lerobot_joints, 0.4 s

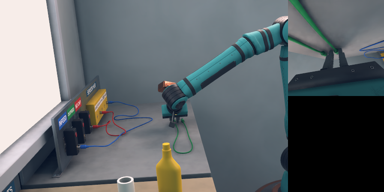R joints -28 0 118 -49 77 116, 606 105 15, 25 -70 -67, 94 34 0, 17. Camera 123 1679 507, 36 -91 -22, -93 -35 -10
{"j1.pos": -28.1, "j2.pos": 0.1, "j3.pos": 117.9, "j4.pos": -49.1, "j5.pos": 77.2, "j6.pos": 116.5, "grip.pos": 15}

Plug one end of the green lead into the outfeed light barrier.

{"j1.pos": -28.4, "j2.pos": -0.1, "j3.pos": 117.1, "j4.pos": -49.2, "j5.pos": 77.4, "j6.pos": 115.1, "grip.pos": 0}
